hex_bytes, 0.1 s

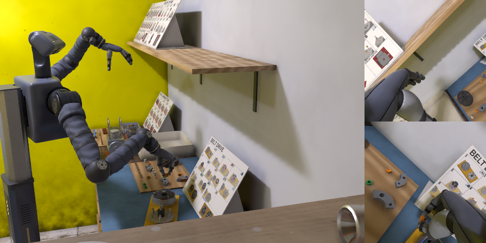R -84 698 1698, 0 100 -1, 94 0 35, 3, tips 15 34 125, 15 61 125, 7 45 64, -10 43 57, -22 42 52. L -332 236 2052, 23 97 10, -96 24 -12, 96, tips 15 12 123, 21 -106 124, 4 -106 125, -13 -107 122, -28 -104 102. Camera 1609, 0 26 97, 100 1 0

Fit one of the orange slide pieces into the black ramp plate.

6DB78C7DB7F87E47B9FFF800800800800800800800800800800800800800800800800800800800800800000800800800800800800800800800800800800800800800
